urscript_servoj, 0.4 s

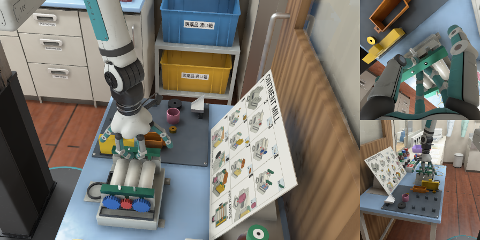R joints 30 53 110 9 14 53, 471 -222 118, 5 2 -100, -1 -100 -2, 18, tips 0 -19 147, 89 -29 145, 10 13 147, -10 13 146, -100 -32 140. Torso joints 929. Base. Camera 617 -831 776, -4 75 -66, 100 8 4
servoj([0.5162, 0.9330, 1.9249, 0.1493, 0.2512, 0.9181])
rq_move(226)
set_thumb([0.000, -0.019, 0.147])
set_index([0.089, -0.029, 0.145])
set_middle([0.010, 0.013, 0.147])
set_ring([-0.010, 0.013, 0.146])
set_little([-0.100, -0.032, 0.140])
set_torso([0.929])
set_base([0.000, 0.000, 0.0000])

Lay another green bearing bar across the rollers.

servoj([0.5159, 0.9399, 1.9234, 0.1524, 0.2455, 0.9152])
rq_move(250)
set_thumb([0.000, -0.010, 0.143])
set_middle([0.009, 0.006, 0.144])
set_ring([-0.011, 0.007, 0.144])
set_little([-0.100, -0.032, 0.141])
